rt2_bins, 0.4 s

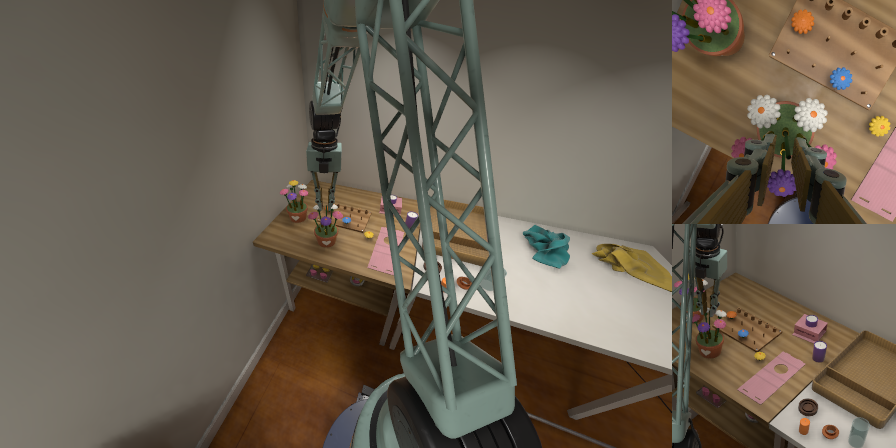R 747 -147 211, 1 2 -100, -48 -88 -2, 22. Base. Head -28 40. Camera 56 170 740, 68 -36 -64, -47 -88 0

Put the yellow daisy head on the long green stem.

0 115 95 150 126 128 133 174 128 128 128 128 128
